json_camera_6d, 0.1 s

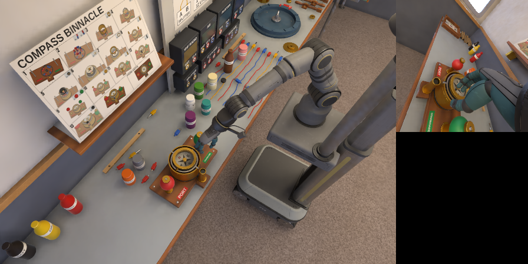R 32 63 1013, -4 54 84, -90 34 -26, 27, tips 13 19 104, 20 59 105, 6 59 105. Base. Camera 1069, 1 -53 -85
{"arm": {"position": [0.032, 0.063, 1.013], "rotation": [0.429, 0.767, -0.476, -0.902, 0.342, -0.263], "gripper": 0.027, "thumb": [0.013, 0.019, 0.104], "index": [0.020, 0.059, 0.105], "middle": [0.006, 0.059, 0.105]}, "base": [0.000, 0.000, 0.000]}

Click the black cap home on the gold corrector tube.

{"arm": {"position": [0.049, 0.000, 1.056], "rotation": [0.397, 0.782, -0.480, -0.917, 0.321, -0.236], "gripper": 0.027, "thumb": [0.013, 0.019, 0.104], "index": [0.020, 0.059, 0.105], "middle": [0.005, 0.059, 0.105]}, "base": [0.000, 0.000, 0.000]}
